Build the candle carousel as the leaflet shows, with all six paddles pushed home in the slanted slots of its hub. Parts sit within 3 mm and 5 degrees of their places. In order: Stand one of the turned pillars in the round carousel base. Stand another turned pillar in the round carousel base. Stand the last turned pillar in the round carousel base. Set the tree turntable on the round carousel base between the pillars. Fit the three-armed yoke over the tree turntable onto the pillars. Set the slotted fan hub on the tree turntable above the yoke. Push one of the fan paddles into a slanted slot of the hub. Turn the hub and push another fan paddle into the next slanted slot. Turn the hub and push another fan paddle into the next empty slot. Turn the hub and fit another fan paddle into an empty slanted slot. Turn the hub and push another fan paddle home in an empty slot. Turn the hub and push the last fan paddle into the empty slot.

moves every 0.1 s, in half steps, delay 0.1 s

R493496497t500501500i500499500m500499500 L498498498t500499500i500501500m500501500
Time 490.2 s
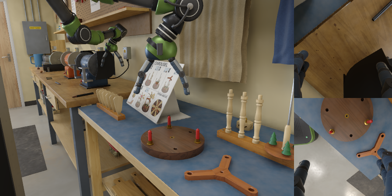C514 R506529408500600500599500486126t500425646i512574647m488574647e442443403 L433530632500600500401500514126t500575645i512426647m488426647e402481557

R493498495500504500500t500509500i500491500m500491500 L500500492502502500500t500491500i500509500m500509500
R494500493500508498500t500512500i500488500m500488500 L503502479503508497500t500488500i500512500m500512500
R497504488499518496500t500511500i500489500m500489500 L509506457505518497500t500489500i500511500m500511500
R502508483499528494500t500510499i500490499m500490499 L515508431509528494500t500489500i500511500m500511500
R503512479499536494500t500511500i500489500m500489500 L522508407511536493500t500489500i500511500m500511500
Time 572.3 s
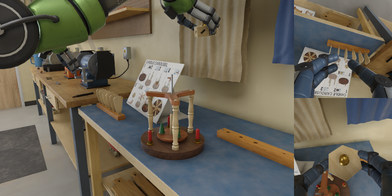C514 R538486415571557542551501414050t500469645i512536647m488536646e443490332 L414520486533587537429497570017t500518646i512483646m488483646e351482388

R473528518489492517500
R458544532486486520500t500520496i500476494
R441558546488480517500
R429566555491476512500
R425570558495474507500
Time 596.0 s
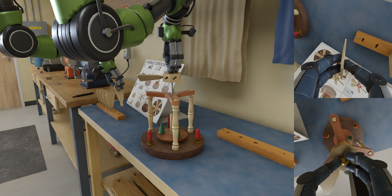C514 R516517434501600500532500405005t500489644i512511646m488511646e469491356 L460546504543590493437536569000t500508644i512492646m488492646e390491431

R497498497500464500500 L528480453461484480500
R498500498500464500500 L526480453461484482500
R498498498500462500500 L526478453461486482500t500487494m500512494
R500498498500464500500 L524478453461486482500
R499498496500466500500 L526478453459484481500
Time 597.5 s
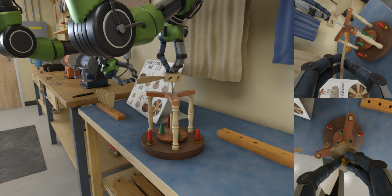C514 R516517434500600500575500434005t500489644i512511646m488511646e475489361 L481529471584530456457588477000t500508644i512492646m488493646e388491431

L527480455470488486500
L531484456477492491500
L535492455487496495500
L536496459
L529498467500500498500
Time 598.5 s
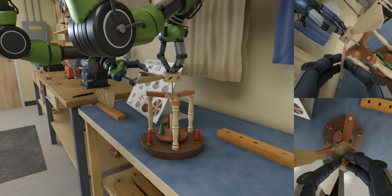C514 R516517434500600500575500434005t500489644i512511646m488511646e475489361 L493525456590512458468584455000t500508644i512492646m488493646e387492427

L500498498
L503498497500502500500
L507496496502504500500
Rt500508497 L509496494502504502500
L509496494502504502500
L508496492
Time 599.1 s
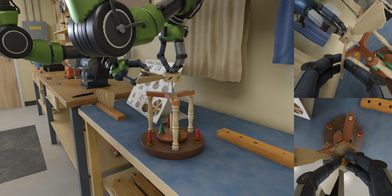C514 R516517434500600500575500434005t500489644i512511646m488511646e475489361 L494524455589512457467584456000t500508644i512492646m488493646e388492428

L508496492
L508498490
Rm500494498 L508498490502500500500
Rt500508497 L508498490
L506498490
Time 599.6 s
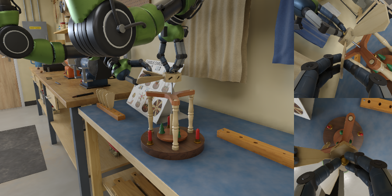C514 R516517434500600500575500434005t500489645i512511646m488511646e475489361 L496524453589513456467584458000t500508644i512492646m488493646e389492428

L506500488
L506500488
L508500490
L506498492
hold
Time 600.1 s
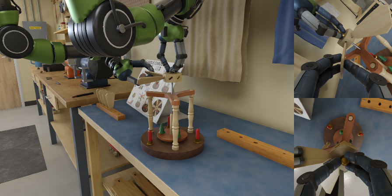C514 R516517434500600500575500434005t500489645i512511646m488511646e475489361 L498524452589513456467584458000t500508644i512492646m488493646e389492428

Rt500506498 L501498496
hold
Ri500493497
R498498498m500494498 L498498498
hold
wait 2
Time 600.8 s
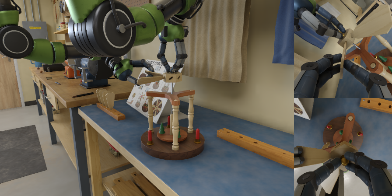C514 R516517434500600500575500434005t500489645i512511646m488511646e475489361 L498524451589513456467584458000t500508644i512492646m488493646e389492428

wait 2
Rt500504499i500496499m500497499 Lt500492497i500507497m500508497
Rt500501500i500499500m500499500 Lt500499500i500501500m500501500
Rt500499500i500501500m500501500 Lt500501500i500499500m500499500
Rt500497500i500502500m500503500 Lt500502500i500498500m500498500
Rt500496500i500503500m500504500 Lt500503499i500496499m500497499
Rt500493500i500506500m500507500 Lt500506500i500493500m500493500
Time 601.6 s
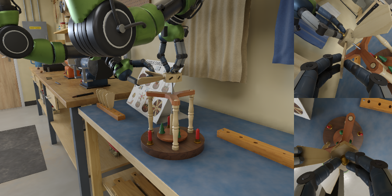C514 R516517434500600500575500434009t500487645i512513647m488513647e475489361 L498524451589513456467584458002t500510645i512490646m488491647e389492428

Rt500493500i500507500m500507500 Lt500507500m500493500
Ri500505500m500505500 Lt500506501
hold
hold
hold
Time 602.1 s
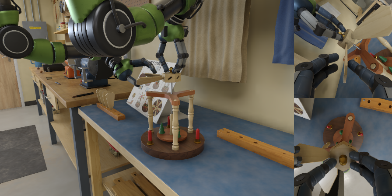C514 R516517434500600500575500434024t500479645i512520647m488520647e475489361 L498524451589513456467584458016t500517645i512484646m488484646e389492428

R500496498500502500500 L497502497
R500492498500506500500 L494502499
R500492498500518500500 L489502505
R498496498500530500500 L481500515
R498498498500540500500 L467498528
R498498500500542500500 L458500540502502502500
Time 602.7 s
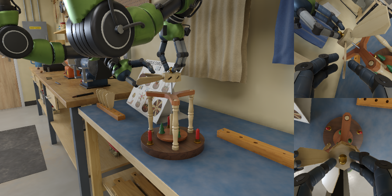C514 R516516434500600500566500425024t500479645i512520647m488520647e474490360 L496525453589513456467584458017t500518645i512484646m488483646e388492428

R498498500500544500500 L453504548509504504500
R498500500500544500500 L454510551518506506500
R500500500502544498500 L457516555527510510500
R500498498502542498500 L460520556536512514500
R500498498500542500500 L460522556540514515500
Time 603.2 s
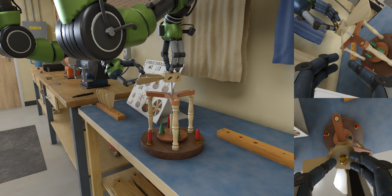C514 R516516434500600500536500407024t500479645i512520647m488520647e470491357 L486527465586523454461587470017t500518645i512484646m488483646e388492430

R500498498500542500500 L459522554541514517500
R500498500500544500500 L461520554541514517500
R500500498502544500500 L461520554541514517500
R500500498502544500500 L459520554541514517500
R500498498500542498500 L459520554539514518500
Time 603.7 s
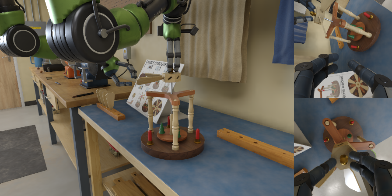C514 R516516434500600500502500400024t500479645i512520647m488520647e467491354 L477533478576548456448585504017t500518645i512484646m488483646e390491433

R498498498500542498500 L459518554539514518500
R498500498500538500500 L459518554539514518500
R500504498500528500500 L459518554541514517500
R500506500500516500500 L459518554541514517500
L459518554539514518500
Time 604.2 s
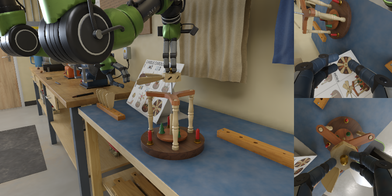C514 R517516434500600500474500403024t500479645i512520647m488520647e465492352 L467538492563570467440572535017t500518645i512484646m488483646e391491435

L459516554539514518500
L459516554539514520500
L459516553539516520500
L459516553539516520500
L457514553539516518500
